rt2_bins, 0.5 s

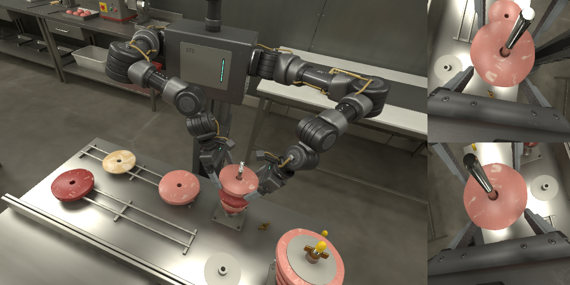R 481 204 217, 6 49 -87, 99 -13 -1, 105. L 495 308 216, -6 -49 -87, -99 12 0, 104. Base. Camera 1033 274 841, -73 -16 -66, -29 95 9

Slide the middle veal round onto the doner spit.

0 128 128 99 129 127 128 0 128 128 99 130 128 128 1 128 128 128
